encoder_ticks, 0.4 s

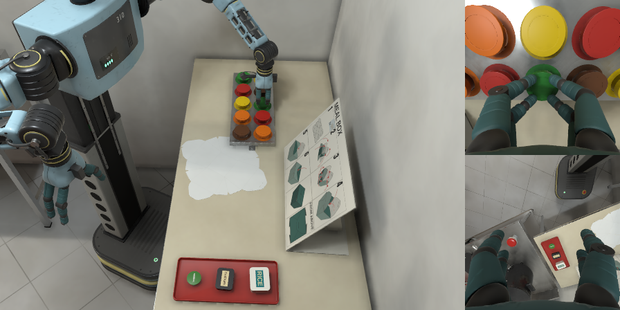R joints 85 114 -72 139 101 -97 -64, 266 -395 372, 0 0 -100, 0 100 0, 112, tips 19 -66 131, 19 66 131, -19 66 131, -19 -66 131. L joints 39 69 -73 86 73 -58 -47, 401 422 57, 0 0 -100, -40 92 0, 17, tips 18 17 131, 19 -16 131, -19 -17 131, -19 16 131. Torso joints 895. Base. Camera 814 -712 1134, -28 58 -76, 90 44 0
3015,3343,1226,3626,3200,942,1318,112,19,-66,131,19,66,131,-19,66,131,-19,-66,131,2492,2833,1216,3028,2881,1389,1511,17,18,17,131,19,-16,131,-19,-17,131,-19,16,131,895,0,0,2048

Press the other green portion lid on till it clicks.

3017,3348,1228,3626,3202,940,1314,112,19,-66,131,19,66,131,-19,66,131,-19,-66,131,2488,2891,1226,3078,2900,1383,1501,17,19,17,129,19,-17,130,-19,-17,130,-19,20,130,894,0,0,2048
